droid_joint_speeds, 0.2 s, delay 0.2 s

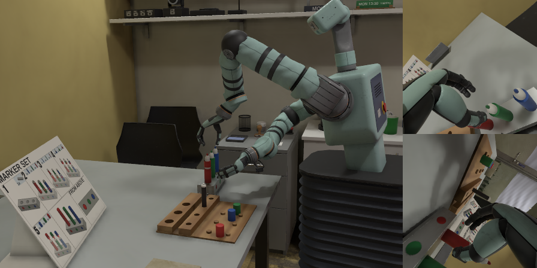R joints 67 23 -85 99 -11 -43 21, 474 147 78, 90 28 -34, -30 95 0, 43, tips 13 11 104, 20 67 106, 5 68 106. L joints 131 40 -127 110 -125 68 -72, 532 114 179, 0 -1 -100, -90 -44 0, 39, tips 13 -13 104, 20 -65 106, 5 -64 105. Torso joints 195. Base. Camera -231 1541 610, 48 -85 -24, -88 -48 -3

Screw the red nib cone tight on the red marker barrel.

[0.00, -0.01, 0.00, 0.00, 0.00, 0.00, 0.00, 0.46, 0.000, 0.000, 0.000, 0.000, 0.000, 0.000, 0.000, 0.000, 0.000, -0.17, -0.38, 0.07, -0.88, 0.80, 0.95, 0.38, 0.52, 0.000, 0.000, 0.000, 0.000, 0.000, 0.000, 0.000, 0.000, 0.000, 0.000, 0.000, 0.000, 0.00]
